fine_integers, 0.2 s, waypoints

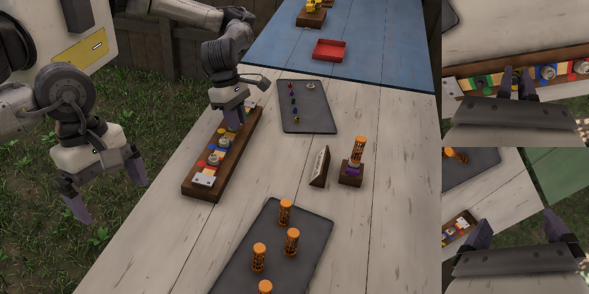R 420 -372 203, 29 -11 -95, -35 -94 0, 94. L 479 58 76, 30 -10 -95, -31 -95 1, 15. Camera 728 -689 628, -28 72 -63, 93 36 0
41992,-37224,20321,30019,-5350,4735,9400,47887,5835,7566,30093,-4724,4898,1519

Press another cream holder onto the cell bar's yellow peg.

41911,-37239,20383,30018,-5346,4729,9400,47885,5826,7715,30124,-4688,4923,842
